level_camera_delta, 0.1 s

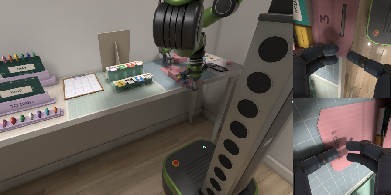R 138 388 973, 16 85 -49, 27 -52 -81, 13, tips 0 -15 129, 12 15 131, -12 15 131. L 199 393 710, -16 91 39, 35 42 -84, 14, tips 0 17 130, 12 -14 130, -12 -14 130. Base. Camera 1199, -2 55 84, 100 3 0

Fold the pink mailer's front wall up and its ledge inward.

R501508499499500500522t500477509i500500500m500500500 L497477509502500500499t500499500i500499500m500499500 B500500500
